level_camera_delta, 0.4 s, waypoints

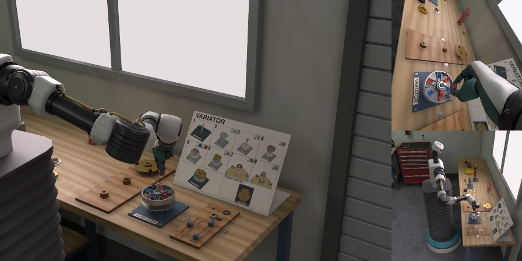R -121 856 1646, 6 100 -1, -34 3 94, 2, tips 15 34 124, 16 56 126, 6 45 63, -10 42 56, -22 42 51. Base. Camera 1028, 0 40 92, 100 0 0

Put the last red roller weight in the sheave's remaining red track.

R463529494501492507498t501512496i501489496m500500500r500501499l501499500 B500500500
